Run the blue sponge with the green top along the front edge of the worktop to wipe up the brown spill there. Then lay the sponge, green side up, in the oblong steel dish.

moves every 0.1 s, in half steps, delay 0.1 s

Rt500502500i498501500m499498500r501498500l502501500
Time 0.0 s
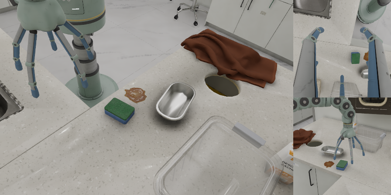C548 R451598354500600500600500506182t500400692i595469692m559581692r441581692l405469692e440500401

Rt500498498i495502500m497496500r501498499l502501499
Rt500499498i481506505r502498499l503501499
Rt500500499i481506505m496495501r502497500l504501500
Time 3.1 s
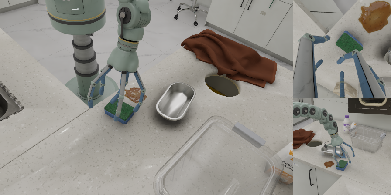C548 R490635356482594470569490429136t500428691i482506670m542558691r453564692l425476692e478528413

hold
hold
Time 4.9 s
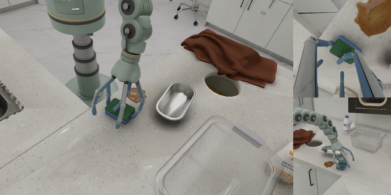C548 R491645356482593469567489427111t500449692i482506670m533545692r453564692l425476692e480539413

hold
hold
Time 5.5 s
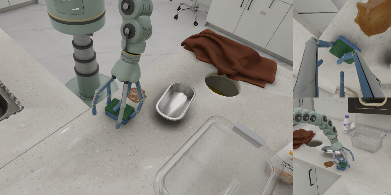C548 R491645356482593469567489427107t500451692i482506670m530542692r453564692l425476692e480539413

R496468513500506500500
R492456520500510500500
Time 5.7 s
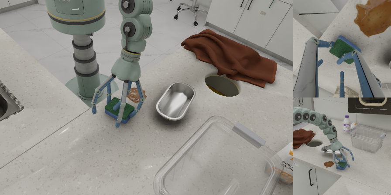C548 R491643357482593469567488426107t500451692i482506670m530541692r453564692l425476692e480538413

R488460526501512502500
R485480537501518502500
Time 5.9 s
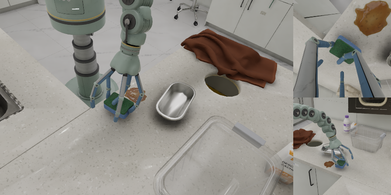C548 R490638359481593469564488424107t500451692i482506670m530541692r453564692l425476692e480532414

R481504543501522502500
R483520538503520501500
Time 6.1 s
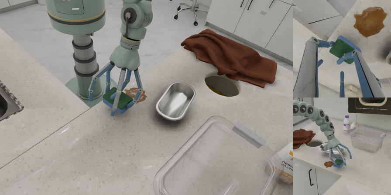C548 R488637364479593471558488420107t500451692i482506670m530541692r453564692l425476692e482528416

R487524527503514501500
R492516515
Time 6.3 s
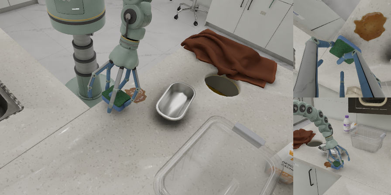C548 R487639367477593473553489416107t500451692i482506670m530541692r453564692l425476692e482528418

R498506505500502500500
hold
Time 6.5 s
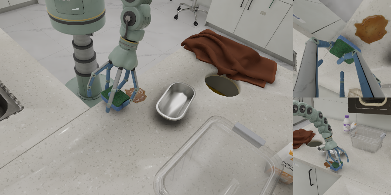C548 R486641369476593473552489415107t500451692i482506670m530541692r453564692l425476692e483529418

hold
R500500500
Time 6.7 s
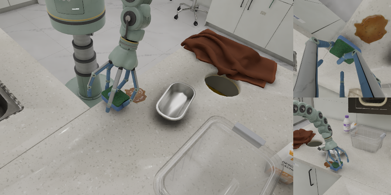C548 R486641369476593473551489415107t500451692i482506670m530541692r453564692l425476692e483529418

R501502502
R507514510
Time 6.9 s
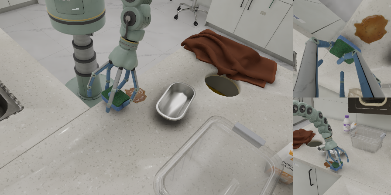C548 R486641369476593473551489415107t500451692i482506670m530541692r453564692l425476692e483529418

R517526521
R527528531
